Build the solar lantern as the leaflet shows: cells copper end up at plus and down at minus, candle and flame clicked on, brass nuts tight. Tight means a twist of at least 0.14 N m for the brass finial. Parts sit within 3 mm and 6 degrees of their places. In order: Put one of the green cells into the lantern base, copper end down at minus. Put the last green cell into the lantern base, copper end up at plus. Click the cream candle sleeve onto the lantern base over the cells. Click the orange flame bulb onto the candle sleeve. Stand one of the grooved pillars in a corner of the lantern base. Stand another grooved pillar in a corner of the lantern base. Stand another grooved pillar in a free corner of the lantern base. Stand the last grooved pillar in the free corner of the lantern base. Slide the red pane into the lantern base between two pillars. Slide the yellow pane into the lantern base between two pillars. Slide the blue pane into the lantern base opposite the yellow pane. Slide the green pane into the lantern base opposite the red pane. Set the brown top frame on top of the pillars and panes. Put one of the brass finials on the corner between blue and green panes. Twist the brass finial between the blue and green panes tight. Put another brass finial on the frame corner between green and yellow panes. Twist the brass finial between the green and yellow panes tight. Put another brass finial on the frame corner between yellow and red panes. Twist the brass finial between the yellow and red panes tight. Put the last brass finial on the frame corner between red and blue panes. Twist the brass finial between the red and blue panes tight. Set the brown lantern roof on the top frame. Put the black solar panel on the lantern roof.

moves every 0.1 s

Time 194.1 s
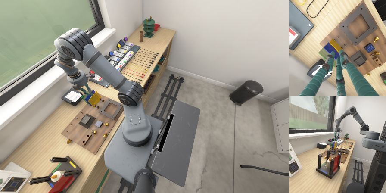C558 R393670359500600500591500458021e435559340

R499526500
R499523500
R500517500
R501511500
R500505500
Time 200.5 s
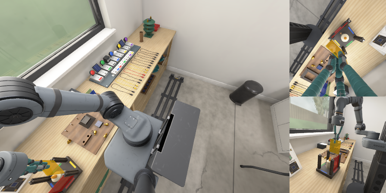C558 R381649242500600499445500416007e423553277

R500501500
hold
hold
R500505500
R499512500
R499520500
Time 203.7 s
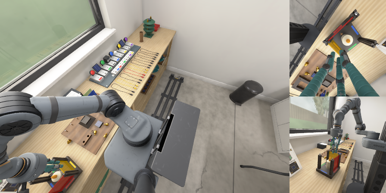C558 R380669242500600499446499416020e418561273

R501477523501488499500
R501485539500482499500
R502491551500478500500
R503495557500477500500
R503498558500477500500
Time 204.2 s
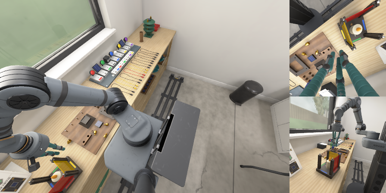C558 R381661264500600499477499403020e424554288

R503501557501477500500
R502503558501476500500
R502504558501476499500
R502504558501477499500
R503504558501477500500
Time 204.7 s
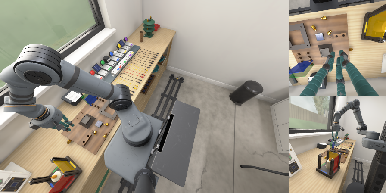C558 R382662292500600499517499401020e427552306

R503504558500476500500
R503504557500476500500e506506531
R502504557501476500500
R503504558501477500500
R502504558501477501500
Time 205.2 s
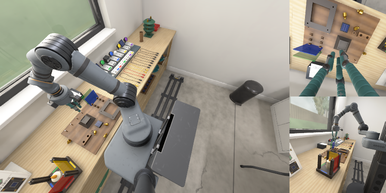C558 R384664327500600499561499421020e430554323

R502504558501476501500
R502503557501476500500
R502502552501479500500
R502502545501482500500
R501501531501486500500
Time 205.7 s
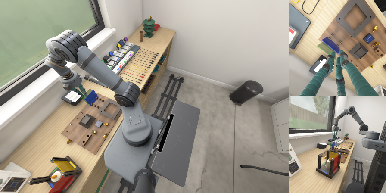C558 R385666354500600499586500449020e431560338

R501500519501491500500
R500500509
hold
hold
hold
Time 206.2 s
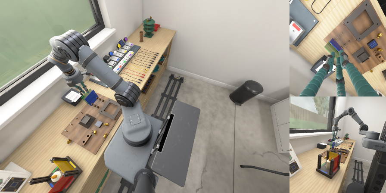C558 R385666362500600500591500459020e430561341

R500499500
hold
R500500500
hold
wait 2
R500505500
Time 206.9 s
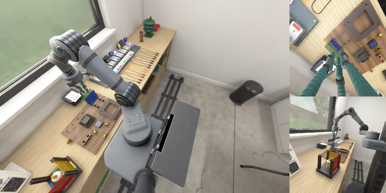C558 R385666362500600500591500459020e431561341

R500511500
R500518500500501501500
R500524500
R501525501
R501523501
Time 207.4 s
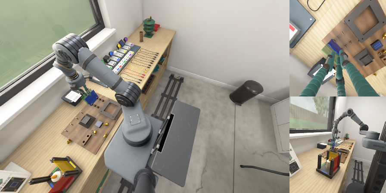C558 R385675362500600500591500458020e427565343

R500518500
R500512499
hold
R500501500
hold
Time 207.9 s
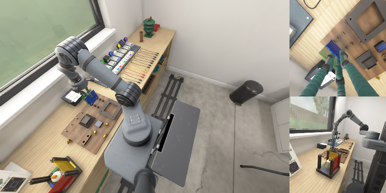C558 R385682362499600500591501458020e426568344

R500500500500500500481
hold
R500500500
hold
hold
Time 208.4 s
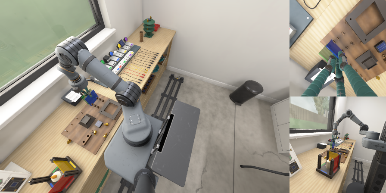C558 R385682362499600500591501458009e426568344

hold
hold
hold
hold
hold
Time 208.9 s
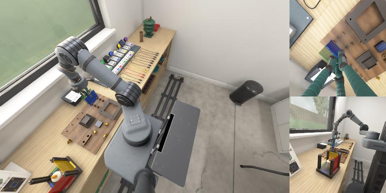C558 R385682362499600500591501458008e426568344

R500493500
R500484500
R500470498500497500500
R499459493500493500500
R497453481500490500500
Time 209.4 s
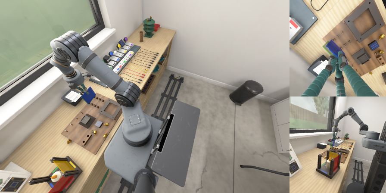C558 R385670361499600500593501462008e430562341

R496454469500487499500
R494460458500485499500
R492467452500485499500
R492473448500485499500e505489473
R492476445499485499500
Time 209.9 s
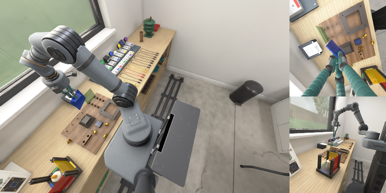C558 R381648335499600501600501491008e435551327

R492479444499485500500
R491482444499485500500
R492485443500485499500
R491487442500485499500
R491488442500486500500
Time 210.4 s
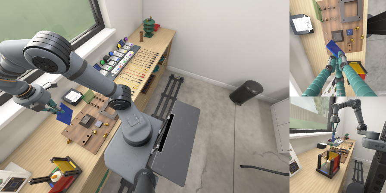C558 R377639304500600501598500520008e434547312

R491489442499486500500
R491491442499485500500
R491492442499485500500
R491494442500485500500
R491495442500486500500
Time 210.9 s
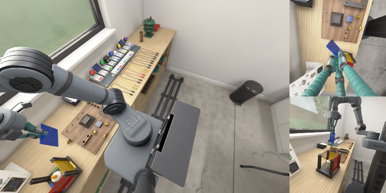C558 R372634272500600501589500546008e427548295

R491496442499486500500
R491497442499485500500
R491499441500485501500
R491501441500485501500
R491503441499485501500
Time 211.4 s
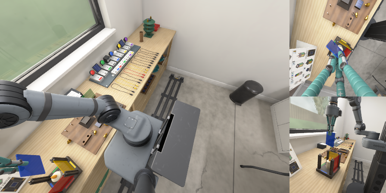C558 R368634240500600501572500569008e417553275

R491505442499486500500e483519460
R492508448500487500500
R493512456500488501500
R495512471499491501500
R498510486499495501500
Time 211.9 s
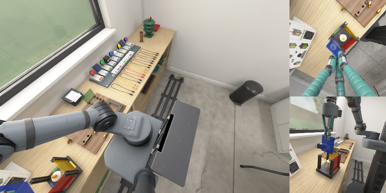C558 R364639217500600501556499583008e409563256

R499505496
R500502500499499500500
R500501500
hold
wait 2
R500500500
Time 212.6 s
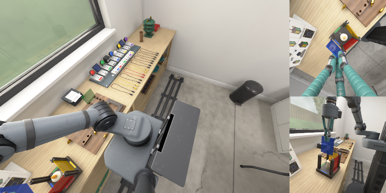C558 R364640216500600500555500584007e409564255

hold
hold
R499506500
R498513500
R499516501
R499515501
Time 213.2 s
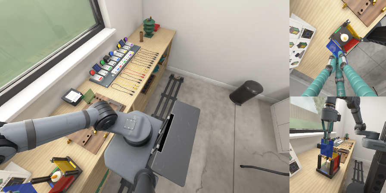C558 R364645216500600500555500584007e408565255

R500512500
R500509500
R500505500
hold
hold
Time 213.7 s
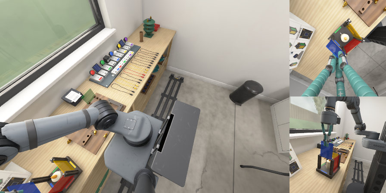C558 R364649216500600500555500584007e408567255

R500505500
R500512500
R500520500
R500525500
R500527500
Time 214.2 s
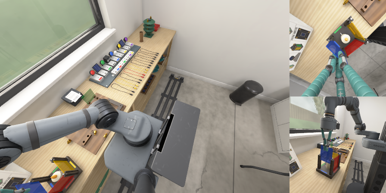C558 R364659216500600500555500584007e407570254

R500527500
R500528500
R500528500e496518499
R499526500
R500524500
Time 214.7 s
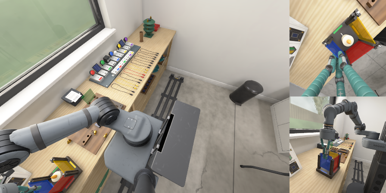C558 R364674216500600500555500584007e405578253

R500518500
R500511500
R500505501
hold
hold
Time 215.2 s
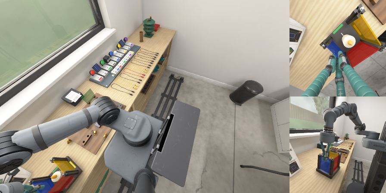C558 R363678216500600499555501584007e404581253

hold
R500502500501500500512
hold
hold
hold
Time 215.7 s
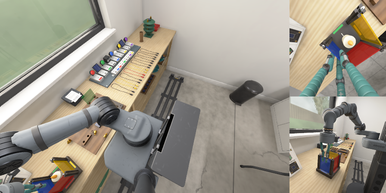C558 R364678216500600500555500583020e404581253

hold
R500499500
hold
hold
R500493500
R500485500
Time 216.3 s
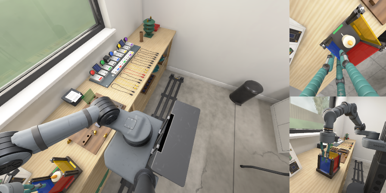C558 R364678216500600500555500583020e404580253

R500477501500501500500
R501471503500502500500
R501473513500505500500
R502479525500509499500
R504485541500512499500
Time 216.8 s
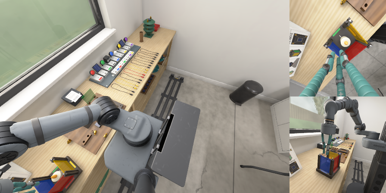C558 R364664222500600500562500579020e407572259

R505490553500514500500
R506495559500516500500
R507498559500516499500
R506500558500516499500
R506501559501516499500
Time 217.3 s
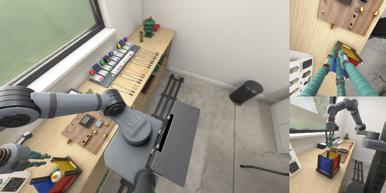C558 R367661249500600499580501560020e414563280

R507502559501516499500
R506502559500515500500e512496537
R505502559500515500500
R506503559500516500500
R506504558501516499500
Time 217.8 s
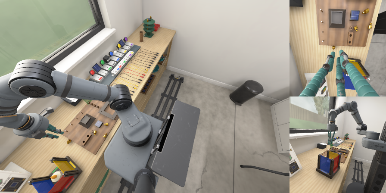C558 R370662285499600499595501531020e420559300

R506503558501516499500
R505503559500515500500
R506504559500515500500
R506504559501516500500
R505503558501516500500
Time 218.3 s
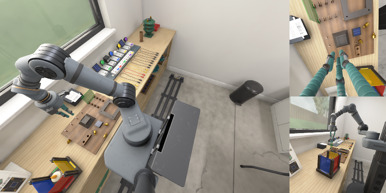C558 R373664317500600499600500501020e423559318

R505503558501516500500
R506503559500516500500
R506503559500515500500e505510532
R506502558501515500500e505510530
R506502552501514500500e503510527
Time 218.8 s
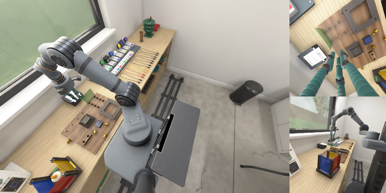C558 R376666350500600499596500472020e426563335

R504501544501512500500
R503500532501509500500
R502500521501506500500
R500500511
hold
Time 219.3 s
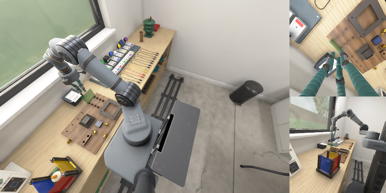C558 R378666366500600500591500458020e426567343

R500500500
hold
hold
hold
R500505500
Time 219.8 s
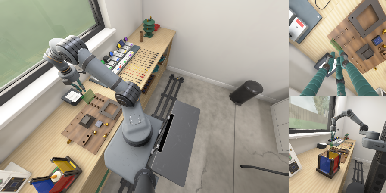C558 R378666366500600500591500458020e426567343

R500511500
R500518500
R499523500500501501500
R500525500
R500523500
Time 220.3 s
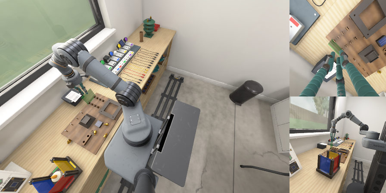C558 R378676366500600500590500457020e424572345

R500518500
R500512500
R500505500
hold
hold
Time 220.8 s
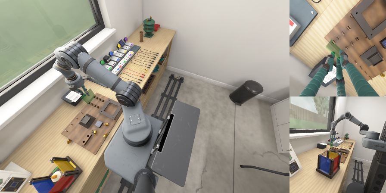C558 R378682366499600500590501457020e423575346

R500500500500500500481
hold
hold
hold
hold
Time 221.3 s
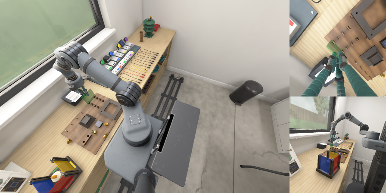C558 R378682366500600500590501457009e423575346

hold
hold
hold
hold
hold
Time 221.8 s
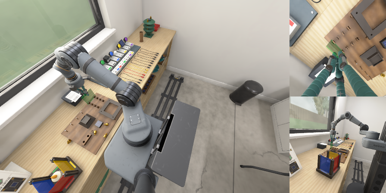C558 R378682366500600500590501457008e423575346

R500493500
R500484500
R500471498
R499460494
R498454484500501499500
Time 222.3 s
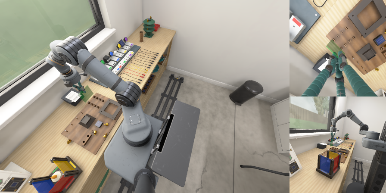C558 R378670365499600500590501457008e426568343

R496453472500502499500
R494458461500502499500
R493465454
R493471450500501499500
R492475448500502500500e503489473
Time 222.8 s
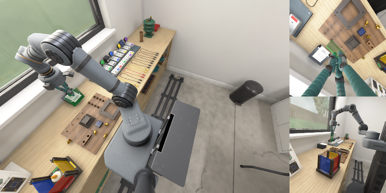C558 R375649344499600501589501455008e429556329

R492478446499502500500
R492481445499502500500
R491484445
R491486444500501499500
R491488443499502499500
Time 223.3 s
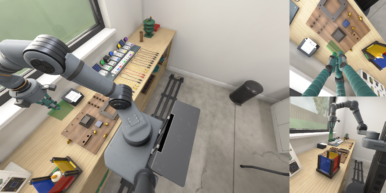C558 R370638310500600501587500451008e428551314

R492490443499502500500
R492492443
R491492443500501500500
R491494442500502500500
R491496442
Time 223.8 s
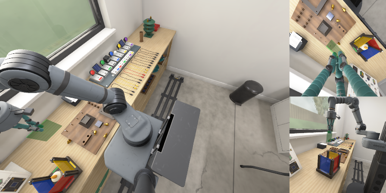C558 R365634279500600501586500448008e422552298

R491498443499501500500
R491500443499502500500e484512468
R491502443
R492505444500501501500
R493509449499502501500
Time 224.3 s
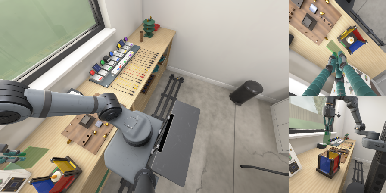C558 R361635248500600501584500446008e413558279

R494512457
R495512473
R497510488
R499506496
R500503499
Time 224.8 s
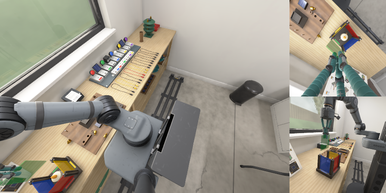C558 R359640237500600500584500445008e409562269

R500501500500501500500
hold
R500500500
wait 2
R500506500
R501513501
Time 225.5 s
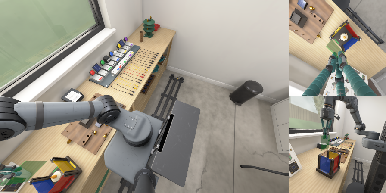C558 R359641237500600500583500445008e409563269

R501516501
R500515500
R500512500
R500509500
R500505500
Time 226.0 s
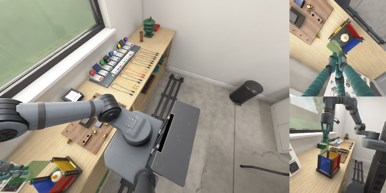C558 R360649237500600500583500445008e408565270

hold
hold
R500505500
R500512500
R500520500
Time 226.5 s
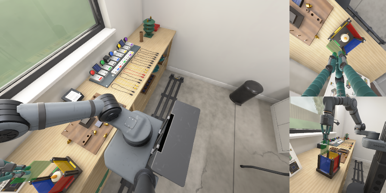C558 R359652237500600500583500444007e407566270

R500525500
R501528500e497514500
R500527501e497516501
R500527500
R500527500
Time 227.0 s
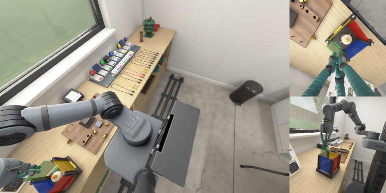C558 R360666237500600500583500444007e405574269

R500527500
R500524500
R500518500
R500511500
R500505500
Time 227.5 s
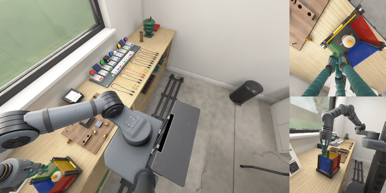C558 R360677237500600500583500444007e404579268

hold
hold
R500501500500500500512
hold
hold
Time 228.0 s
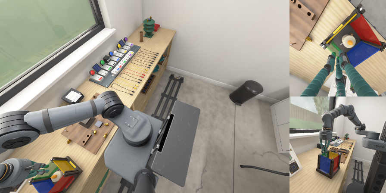C558 R360678237500600500583500444014e404580268

hold
hold
hold
hold
hold
